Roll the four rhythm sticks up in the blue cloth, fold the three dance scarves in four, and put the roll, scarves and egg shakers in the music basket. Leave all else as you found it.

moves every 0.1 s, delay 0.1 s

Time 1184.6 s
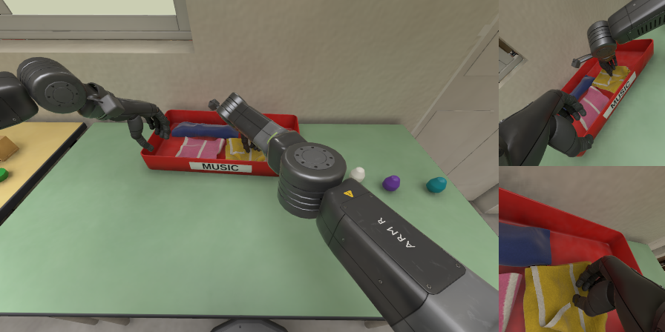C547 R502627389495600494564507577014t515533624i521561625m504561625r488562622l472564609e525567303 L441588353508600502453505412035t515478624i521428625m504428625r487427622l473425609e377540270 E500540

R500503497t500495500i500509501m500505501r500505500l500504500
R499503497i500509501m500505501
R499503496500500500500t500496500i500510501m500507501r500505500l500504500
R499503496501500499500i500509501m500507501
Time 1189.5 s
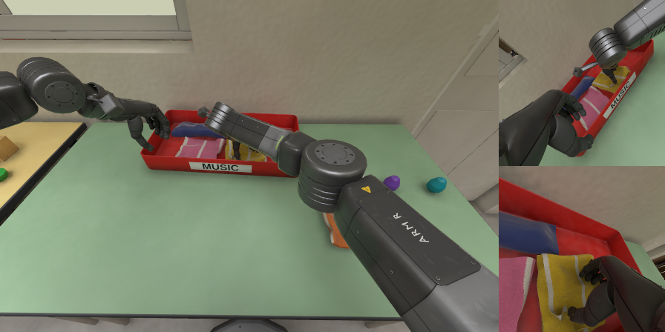C547 R497627383500600499564501577060t515510624i521585625m504584625r488584622l473588610e535568306 L441588353508600502453505412035t515478624i521428625m504428625r487427622l473425609e377540269 E500540

R498503496t501489499i500507499m500509500r500506499l500504499
R498503496m500507500r500503499l500502499
R498503496t501489499i500510499m499512500r500508500l500506498
R499503496500500500500t500494500i500504500m500509500r500504500l500503499
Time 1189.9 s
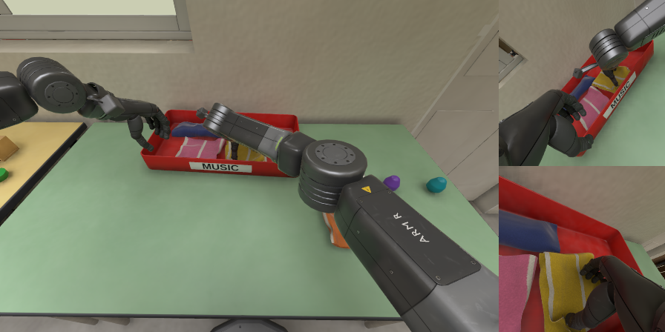C547 R496627382500600499564501577076t515500624i521591625m504590625r488589621l473591609e535568306 L441588353508600502453505412035t515478624i521428625m504428625r487427622l473425609e377540269 E500540

R499502497i500504501m500513500r500508500l500507497
R500502497t500499501i500503501m500510500r500503500l500503499
R499502497t500498500i500505500m500514499r500508500l500506497
R500502497t500493499i500507499m500516499r500508500l499507496
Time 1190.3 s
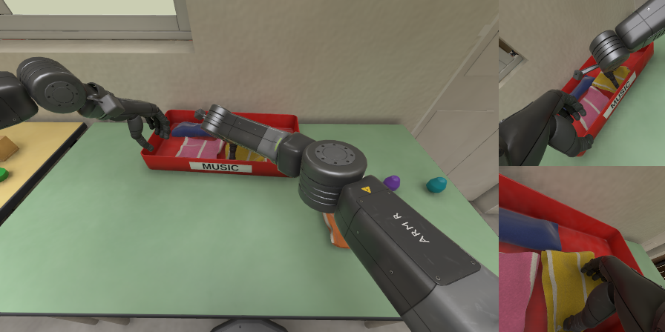C547 R495627381500600499564500577091t515494624i521599626m504601625r488596622l473597606e535568306 L441588353508600502453505412035t515478624i521428625m504428625r487427622l473425609e377540269 E500540

Rt500491498i500508498m500514499l499507496
R500502498t500491498i500506498m500505500r500506500
Rt500495498i500504499m500494501r500503500l500502499
Rt500499499m500491501
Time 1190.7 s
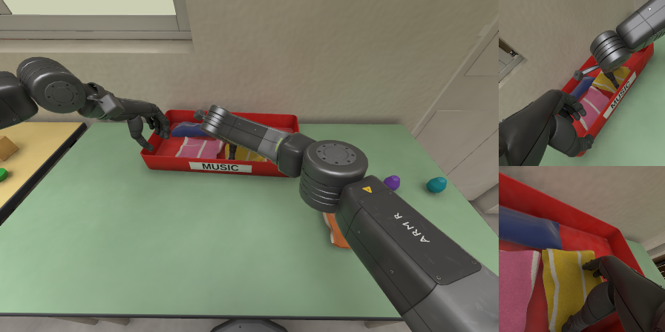C547 R495628380500600499564501577096t515487623i521606624m504616624r487605622l472604602e535568306 L441588353508600502453505412035t515478624i521428625m504428625r487427622l473425609e377540269 E500540

Rt500503501m500490501
Ri500499500m500491501
Ri500498501m501491501
Ri500498501
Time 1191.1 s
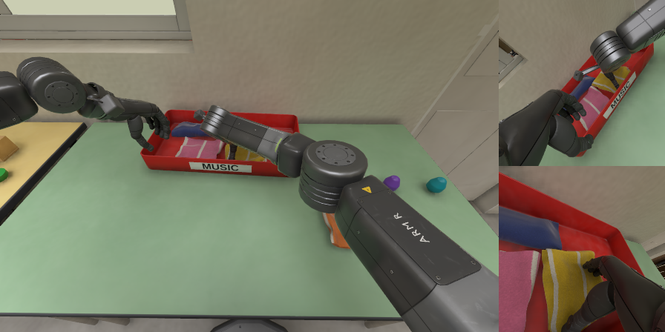C547 R495627380501600499564500577096t515488623i521607623m504608624r487606622l472604602e535568306 L441588353508600502453505412035t515478624i521428625m504428625r487427622l473425609e377540269 E500540

Rm501493502
hold
Ri500499500
Rm500495501
R500500499500500500500
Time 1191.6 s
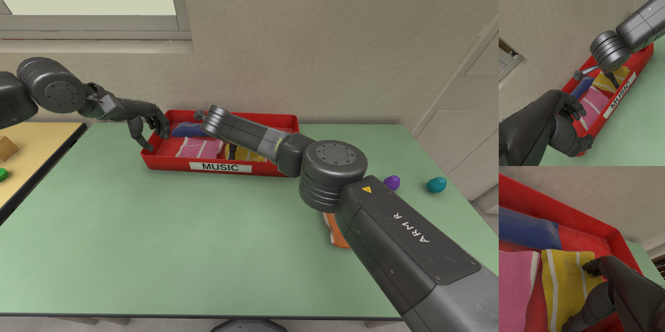C547 R495627380501600500564500577096t515488623i521606624m504605625r487606622l472604602e535568306 L441588353508600502453505412035t515478624i521428625m504428625r487427622l473425609e377540269 E500540

R500501498500500501500
R500500498
R500497499m500498501
R500494499t500501501i500499501m500497501r500499500l500499501
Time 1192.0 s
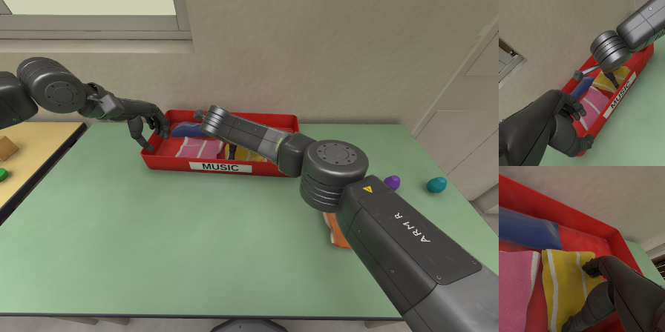C547 R495627380501600500564500577096t515488623i521605624m504603626r488606622l472604602e536568306 L441588353508600502453505412035t515478624i521428625m504428625r487427622l473425609e377540269 E500540

R501491499m499499501
R502487499t500505501i500496501m500499499r500495500l500497502
R503482499t500505502i500493502m500500499
R504479499t500509503i500491502m500498499r500491500l500494503
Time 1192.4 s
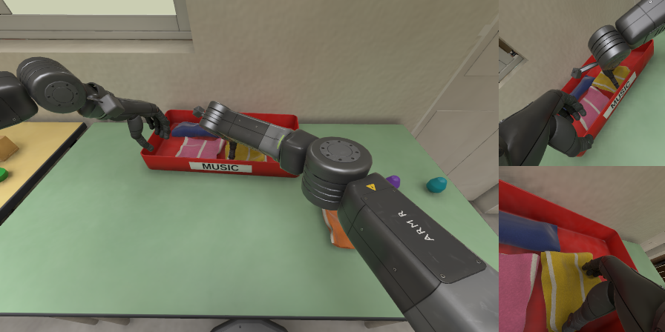C547 R495624380500600500564500577096t515489623i521604625m504601626r488604622l472603603e537567306 L441588353508600502453505412035t515478624i521428625m504428625r487427622l473425609e377540269 E500540

R504477499t500505501i500496500r500497500l500498501
R506476499501501500500i500498499m500496500r500495500l500497502
R508475498501502499500i500499499m500495500r500497500
R512475494500503499500t500501499i500497500r500496500
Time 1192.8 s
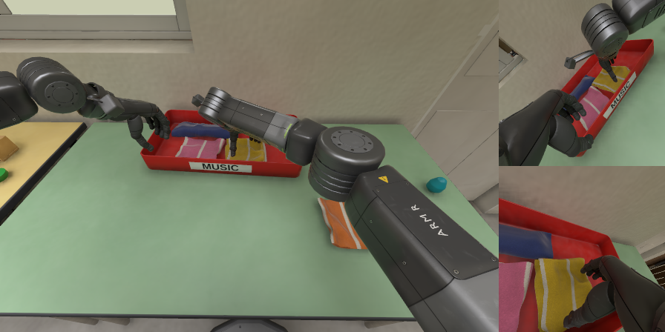C547 R496615380500600500564500576085t515497625i521596626m504599625r488598622l472599605e540562308 L441588353508600502453505412035t515478624i521428625m504428625r487427622l473425609e377540269 E500540

R516472490499504498500t500503499i500495500m500495500r500496500l501496502
R522472485499505498500t500505500m500495500r500495500l500495502e524482504
R525472481500506498500t500504500i500496500m500495500r500495500
R527476478500506498500t500505500i500496500m500495500r500495500l500496501
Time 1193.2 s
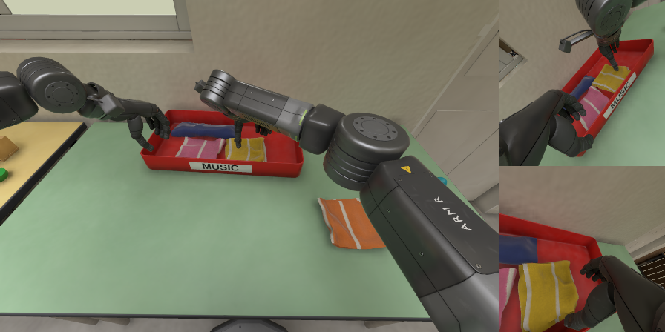C547 R504602376503600500569498572076t515500624i521591625m504592625r488591622l472593608e550554310 L441588353508600502453505412035t515478624i521428625m504428625r487427622l473425609e377540269 E500540

R527482477499505498500i500496500m500495500r500496500l500496501
R527489478498506497500t499504500i500496500m500495500r500496500l500496501e527485499
R526495478498509498500t499504500i500496500r500497500e523480498
R526499477498511498500t500505500i500496500m500496500r500497500l500497500e520478497
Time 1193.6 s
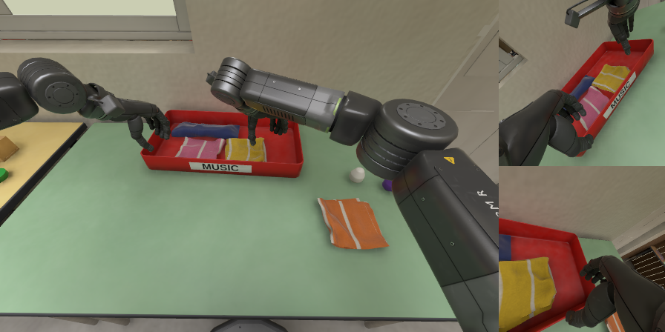C547 R513596368505600499574497567067t515505624i521587625m504586625r488587622l472588609e559551310 L441588353508600502453505412035t515478624i521428625m504428625r487427622l473425609e377540269 E500540

R526501475497511498500e519480496
R527501473497511499500t500504500i500497500m500497500r500497500l500497500e519478495
R528502472497512499500i500499500m500499500e521478493
R529502471498512499500t500507500i500496500m500498500r500497500l500497500e521478492
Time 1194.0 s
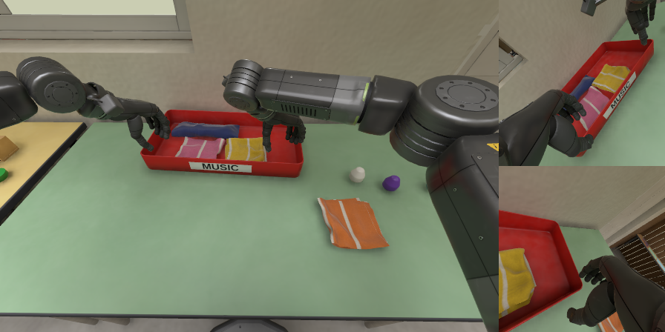C547 R523595358507600496583496556058t515509624i521583625m504583625r488584622l472585609e568542308 L441588353508600502453505412035t515478624i521428625m504428625r487427622l473425609e377540269 E500540

R528503471498512498500t500503500i500498500m500498500e518477491
R527503471497512498500t500504500i500498500r500497500l500498500e516476490
R526503471497512498500t500501500i500498500m500498500e513476489 Le500501500
R524503471497512499500t500502500r500497500l500498500e511476489
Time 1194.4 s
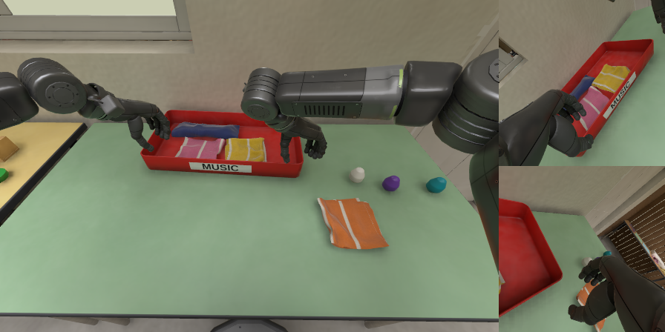C547 R535596347508599492591496541051t515514624i521580626m504581626r488581622l472582609e575533305 L441588353508600502453505412035t515478624i521428625m504428625r487427622l473425609e377540270 E500540

R523503472498512499500t500507499i500496499m500498499e510476488
R522504473498511499500t500499500i500499500m500499500r500497500l500497500e509480489
R520505474497511498500t500504500i500497500m500498500e510489492
R517506476497510499500t500500501i500499500r500498500
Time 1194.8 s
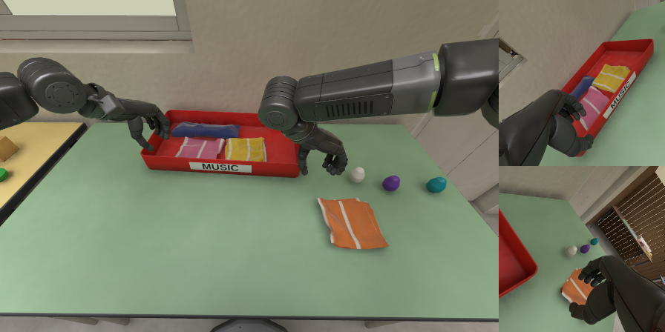C547 R544597336508599488596495526044t515519624i521577625m504579625r488578622l472580609e580524300 L441588353508600502453505412035t515478624i521428625m504428625r487427622l473425609e377540270 E500540

R516510478498509499500t500503500m500499500l500499500
R515515478498509499500t500507499i500497500m500498500r500498500l500498500
R514519479497509499500t500501500i501500500m500499500
R512520481497508499500t500505499i500498500m500498500r500498500
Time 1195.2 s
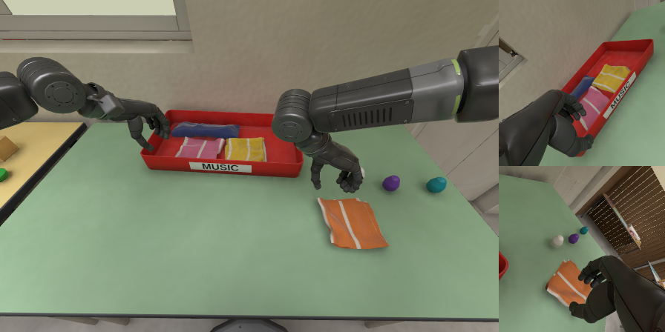C547 R551602325508598484599494511039t515522624i521575625m504577625r488575622l472577609e586526299 L441588353508600502453505412035t515478624i521428625m504428625r487427622l473425609e377540269 E500540

R510521483498507499500t500498500i500499500m500498500
R508518485499506499500t500502500m500499500l500499500
R506515488499505499500t500505500i500497500m500498500
R504510492499503500500t500498500i500499500
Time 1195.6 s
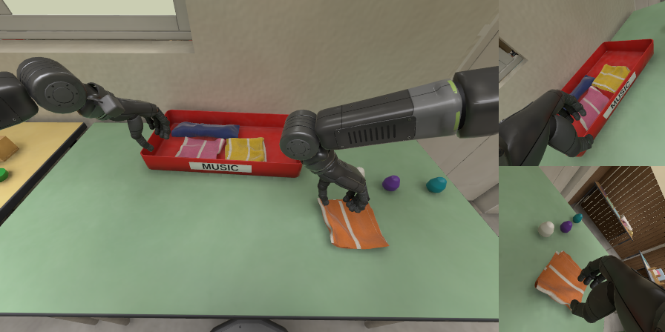C547 R555610319507598480600493502036t515523624i521574625m504575625r488574622l472576609e588530299 L441588353508600502453505412035t515478624i521428625m504428625r487427622l473425609e377540269 E500540

hold
hold
R500501499
hold
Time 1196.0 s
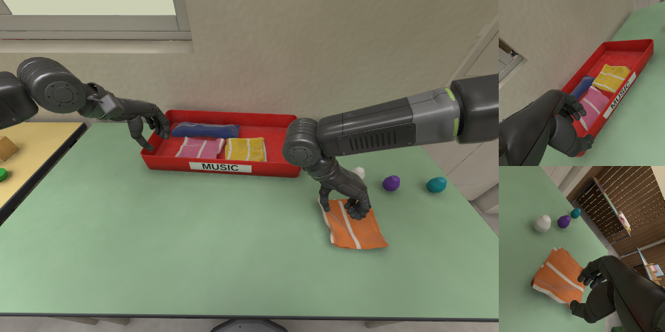C547 R555611318507598479600493500037t515521624i521572625m504573625r488574622l472576609e589530299 L441588353508600502453505412035t515478624i521428625m504428625r487427622l473425609e377540269 E500540

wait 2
R499505499
R498510499
R496515498500500501500
R495517498500500502500
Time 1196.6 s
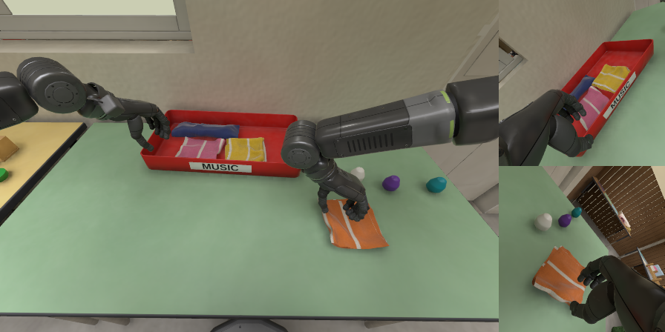C547 R555613317507598479600493500038t515520624i521573625m504573625r488574622l472576609e588532300 L441588353508600502453505412035t515478624i521428625m504428625r487427622l473425609e377540270 E500540

R495518498
R497517498500501502500
R498514498e496505503
R499512499
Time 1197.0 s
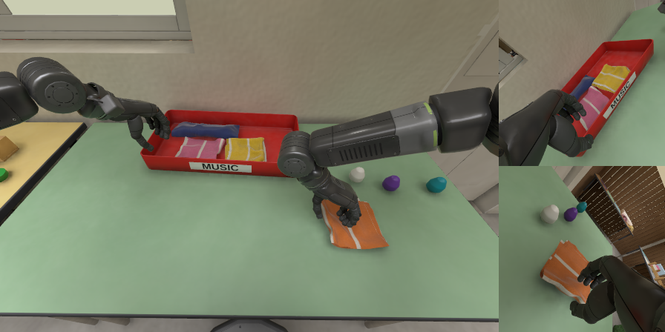C547 R553621317504598479600496500038t515520624i521573625m504573625r488574622l472576609e587536302 L441588353508600502453505412035t515478624i521428625m504428625r487427622l473425609e377540269 E500540

R500510499
R500509499
R501508499
R501507500
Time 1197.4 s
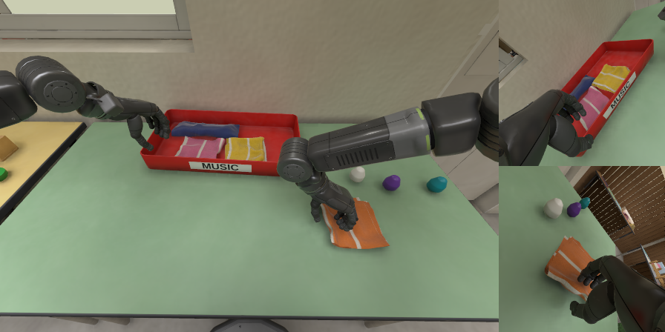C547 R553624317504598479600496499038t515520624i521573625m504573625r488574622l472576609e586537302 L441587353508600502453505412035t515478624i521428625m504428625r487427622l473425609e377540269 E500540

hold
R500503499
R500501499
hold
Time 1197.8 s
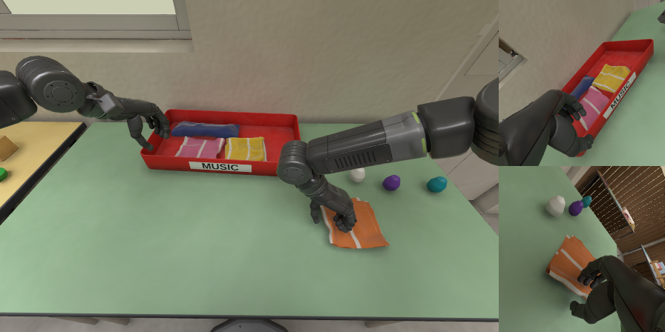C547 R553626317504598479600496499038t515520624i521573625m504573625r488574622l472576609e586538303 L441587353508600502453505412035t515478624i521428625m504428625r487427622l473425609e377540269 E500540

hold
R501502499501500499500
R501503499501499498500
R501504499500499497500
R501503499500500497500
